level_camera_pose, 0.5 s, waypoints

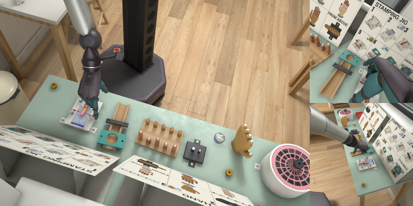R -137 854 529, 19 98 -4, -20 0 -98, 72, tips 15 -12 123, 15 106 123, 6 44 74, -10 40 66, -22 39 60. Base. Camera 942, 6 84 53, 100 -7 0
R466713382519598496480500402072t500500500i500500500m500500500r500500500l500500500 B500500500

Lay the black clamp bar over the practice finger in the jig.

R472714381526592472427500432072l500500499
